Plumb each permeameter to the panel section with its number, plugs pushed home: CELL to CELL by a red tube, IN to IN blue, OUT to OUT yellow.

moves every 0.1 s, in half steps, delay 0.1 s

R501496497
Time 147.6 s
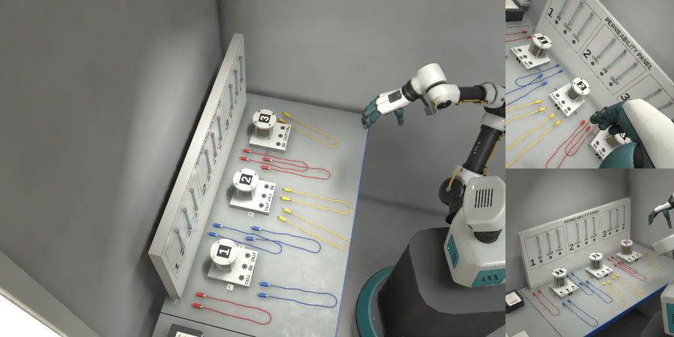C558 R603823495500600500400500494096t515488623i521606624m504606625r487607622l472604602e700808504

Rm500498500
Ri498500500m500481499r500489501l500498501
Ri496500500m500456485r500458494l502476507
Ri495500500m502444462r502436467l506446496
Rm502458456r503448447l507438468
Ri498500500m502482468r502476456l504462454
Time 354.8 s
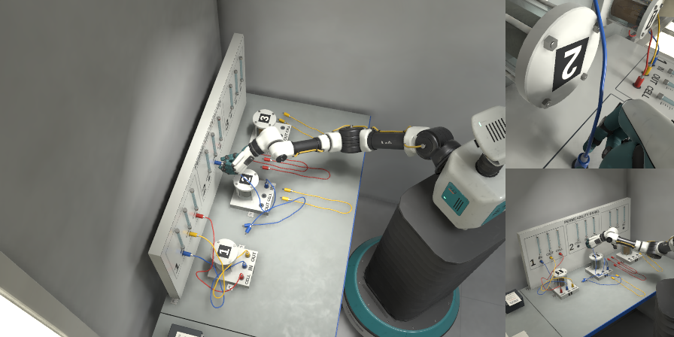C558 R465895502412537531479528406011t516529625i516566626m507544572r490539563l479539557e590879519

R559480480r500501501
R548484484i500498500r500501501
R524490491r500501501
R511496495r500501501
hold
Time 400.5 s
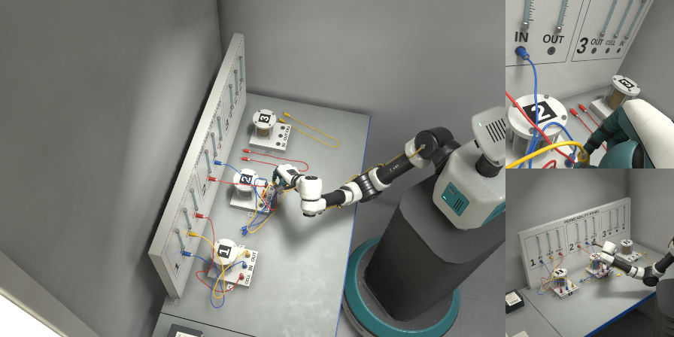C558 R515899482463593509476482595002t517535625i516560626m507545562r490543555l478542551e602902478

R473534482479556521500
R472540483482556522500
R472544483485554520500
R473552484489548519500
R476558487491542518500
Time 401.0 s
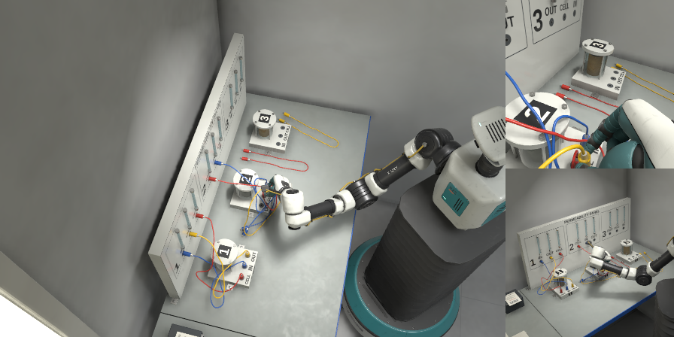C558 R508908478453587514523497597002t515535624i516560626m507545562r490543555l478542551e595896468

R483560493493528512500
R491556495495516509500
R496542497497506504500
R502528499
R502512499
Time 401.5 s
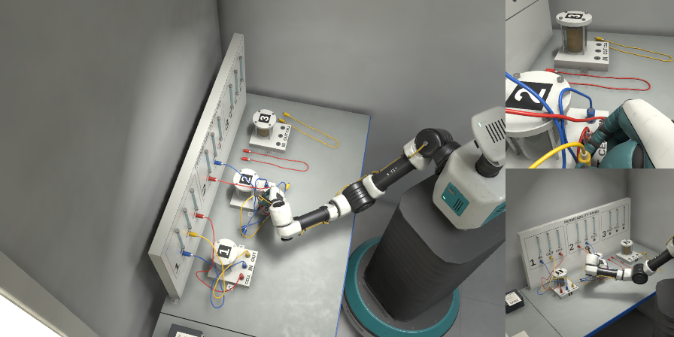C558 R503922476449584521544504590002t515535624i516560626m507545562r490543555l478542551e592893464

R504502498500500500500
R502496499
hold
hold
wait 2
R505496502
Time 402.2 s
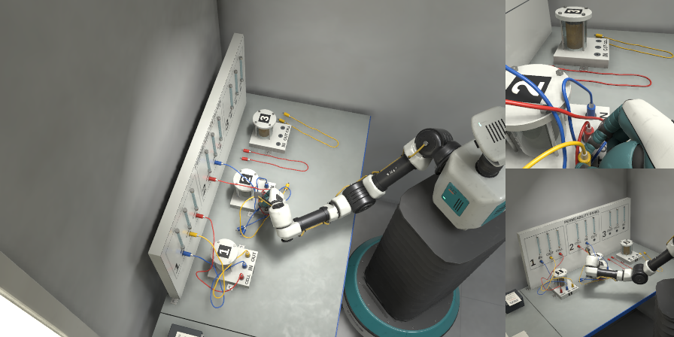C558 R503924476449584521544505590002t515535624i516560626m507545562r490543555l478542551e592893464

R505494502
hold
hold
hold
hold
R503500496511500499500
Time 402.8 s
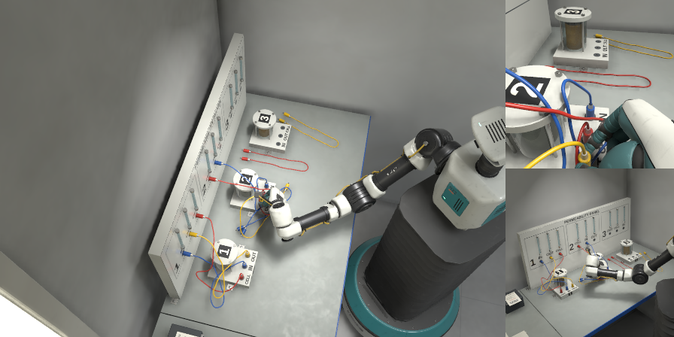C558 R503924477449584521544505590002t515535624i516560626m507545562r490543555l478542551e593893464

R503504496518500500500t501515496i503485495
R502508495518500500500
R502508499
R502506499
R503502501
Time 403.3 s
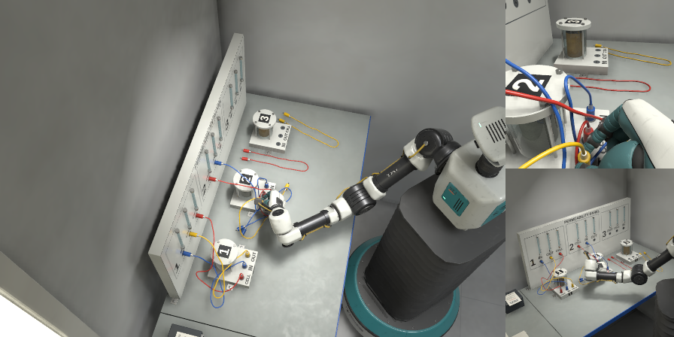C558 R503925476449581528544496590002t515536625i517560626m507545562r490543555l478542551e593892461

R503500501
R502500499
R502502499
Rt501517494i502482493
R503504501t502520493i503479492
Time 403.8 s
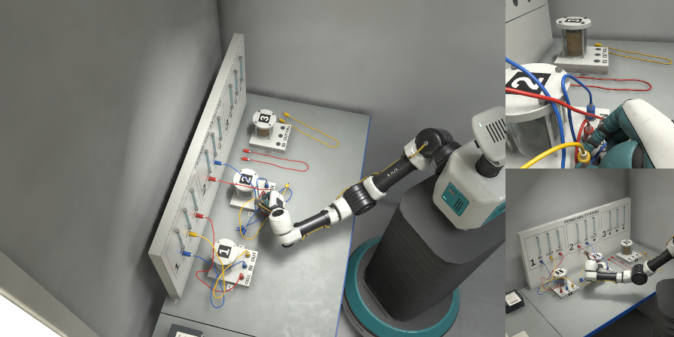C558 R503926476449581529544496590002t516536625i517560626m507545562r490543555l478542551e593892461

Rt502523491i503476490
R504506500t502526489i503473488
R504506498t502528487i501471486
R504508498t503531485i502469484
R502512499
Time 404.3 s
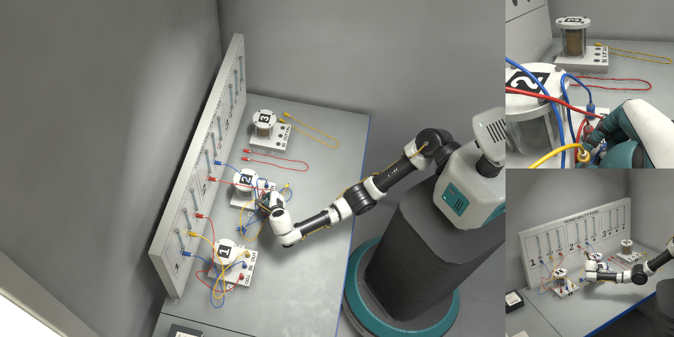C558 R503926476449581529544496590001t515536624i518559626m507545562r490543555l478542551e593892461

R503516501
R504522498
R504526498
R505530497
R504534498
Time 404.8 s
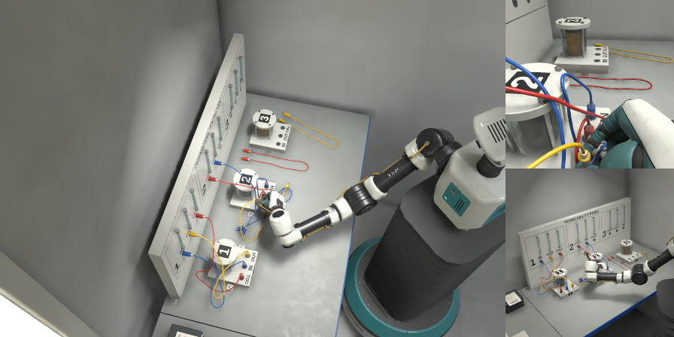C558 R503927476448580529544496590000t515537624i517560626m507545562r490543555l478542551e592892461

R505538497
hold
R504516498
hold
hold
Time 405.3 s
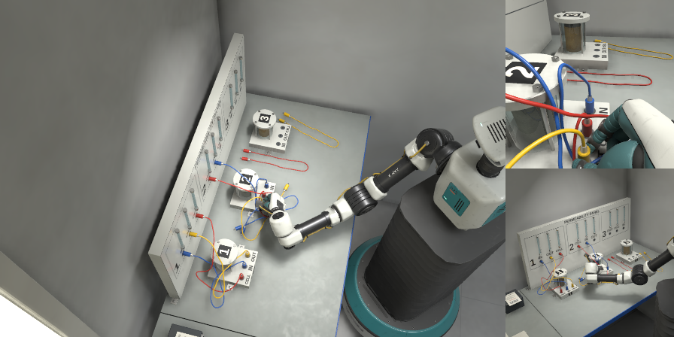C558 R504930476449581529544496590000t520538624i516560626m507545562r490543555l478542551e593892461

hold
hold
hold
hold
R500512496508498494500
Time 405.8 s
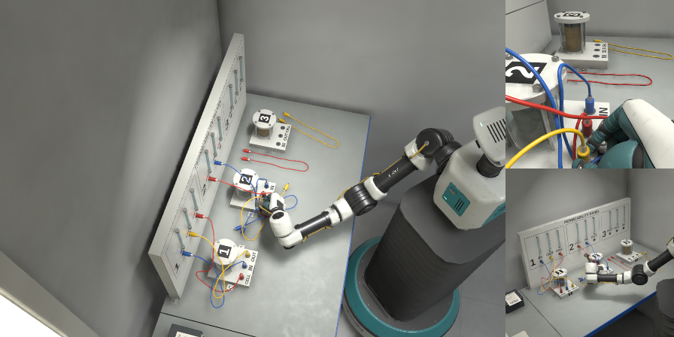C558 R504930476449581529544496590000t520538624i516560626m507545562r490543555l478542551e593892461

R500514491515498490500
R500516491515500490500
hold
hold
hold
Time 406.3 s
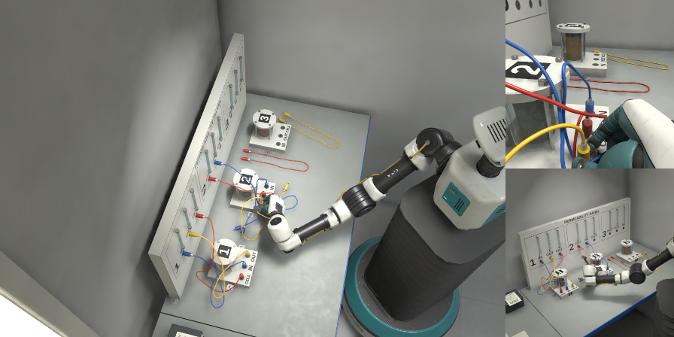C558 R503930476452580536544487589000t521539623i515561626m507545562r490543555l478542551e591889458

hold
R501512497t498527487
R501508497t496518492i504476490m500500502r500499502l501499502
R503500496t495501499i502493497m500499507r500498506l501497504
R505490496t493489501i498505499m500500508r500499506l500498505
R511468490t492486501i495506499m499501507r500498508l501498507
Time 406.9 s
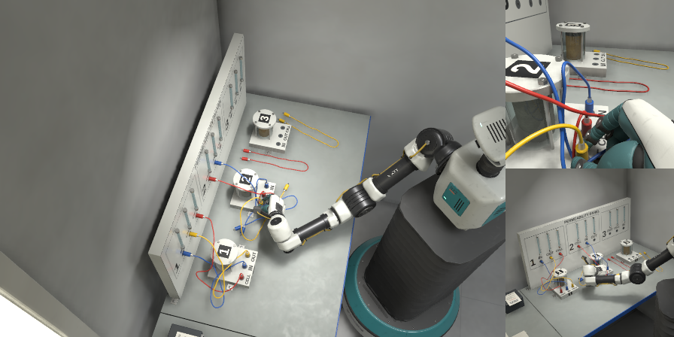C558 R504930476452580535544487589000t522538623i519563626m507544567r490542559l479540553e591890458

R520450486t492485501i497506499m499500506r500499505l500499505
R522448485t494487501m500500502r500499503
R517458490t498496500i499501500m500499501r500500501l500500501
R511476495t501501500m500499501r500500501
Rt502504500i500499500
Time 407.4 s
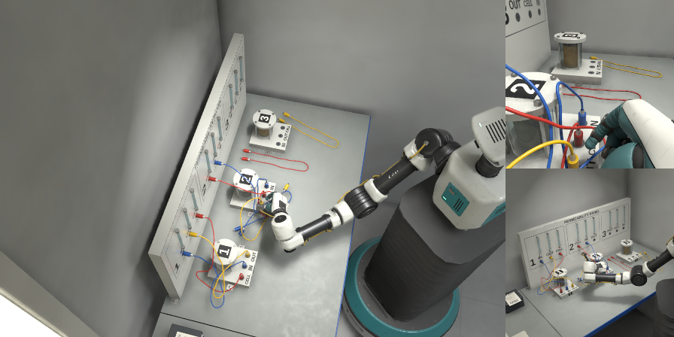C558 R507921473452581535544487589019t513522624i515569625m506544573r490540565l478539559e593892458

hold
hold
R502484499502496495500t501503500i501497500
R502468499504490489500t501511497i502489497m500500498r500500498l501501499
R500446500509482482500t500505499i500496499m500501500r500500499l501500500
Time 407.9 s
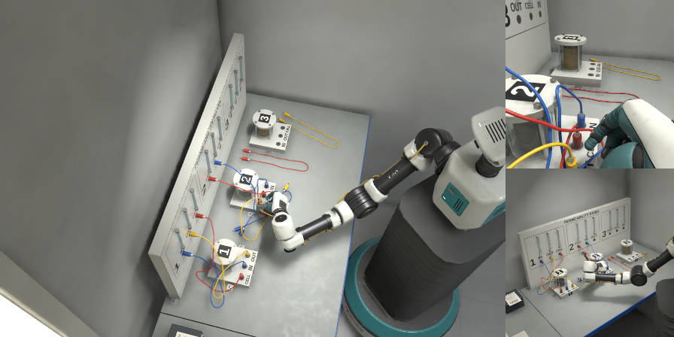C558 R507920473454581535542485589013t515527624i516567625m506543574r490540566l478539559e594892458

R500432500514476473500t501513497i501488497m500500498r500500498l500500498
R501424502517472467500t500500501i499502501m500500501r500500501l500500501
R502426504518468465500t499493502i499506502m500500501l500500501
R508438507519466462500t499490502
R511448510520464459500
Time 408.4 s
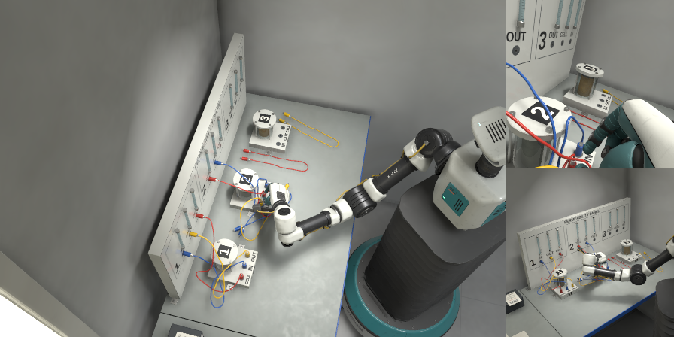C558 R507905474466587536516468593007t515531624i515563625m506544574r490540566l479539559e592891458

R517464516522464458500
R521476521522464458500
R528488526522462458500
R533492533521462456500
R538496537523462456500
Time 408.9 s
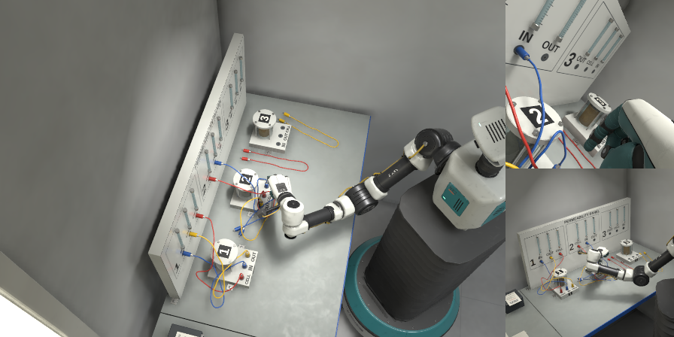C558 R512899479485589544475454585013t515527624i515566625m506544574r490540566l479539560e595895463

R541496540523462456500
R543498539521462456500
R541498538522462458500
R536502534522462458500
R534508528521462456500
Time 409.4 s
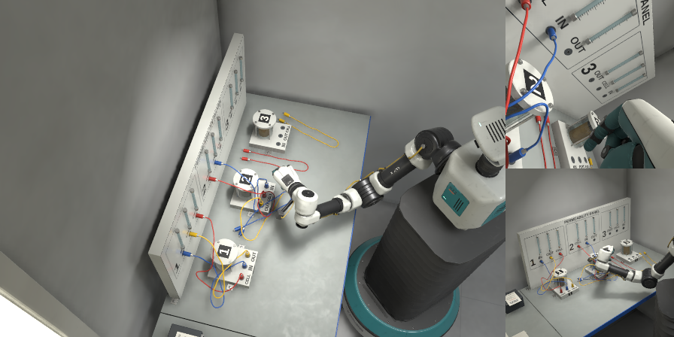C558 R522898489500582557435457562013t515527624i515566625m506544574r490540566l479539560e603902474

R526520523521464456500
R521532516521464456500
R516552510522462458500
R512568506522462458500
R510586502520464459500
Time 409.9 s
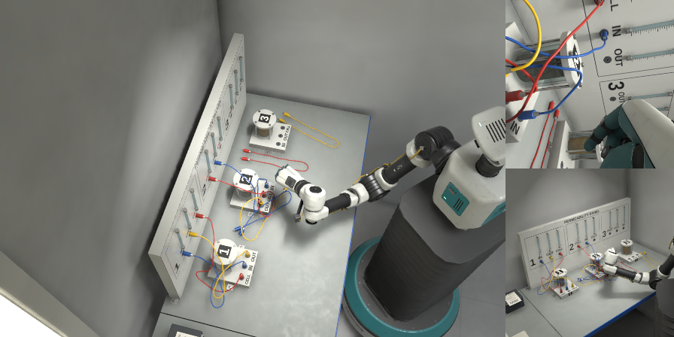C558 R527906494507569572408477531013t515527624i515566625m506544574r490540566l479539560e611907482

R506590499519468462500
R504578498515474471500
R504556498510482480500
R502528499504490489500
hold
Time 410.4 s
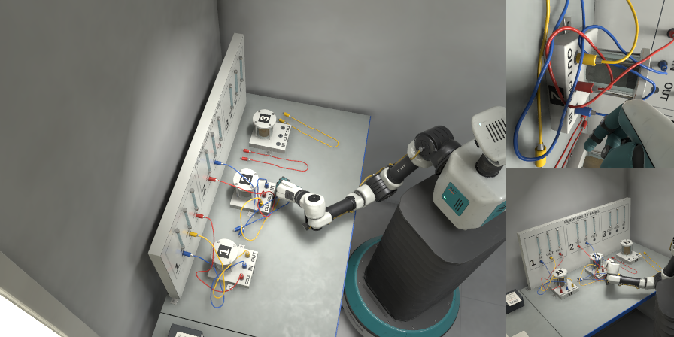C558 R528924494506557582400500508013t515527624i515566625m506544574r490540566l479539560e619910484

hold
R502496499
hold
R503500501
R503508505
R503520512501502502500
R504534518
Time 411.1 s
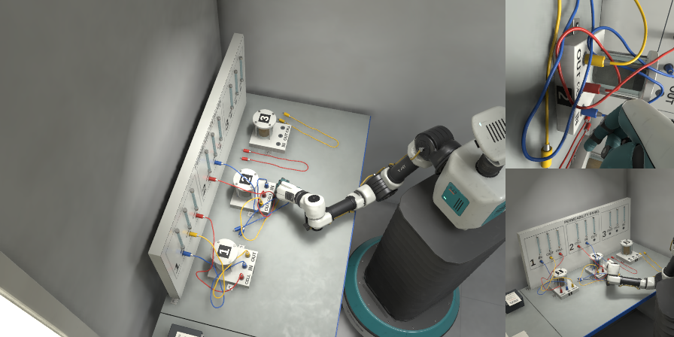C558 R528926495506557582400501507013t515527624i515566625m506544574r490540566l479539560e620910485

R505542520
R504542518
R503536512
R503528505
R503522501
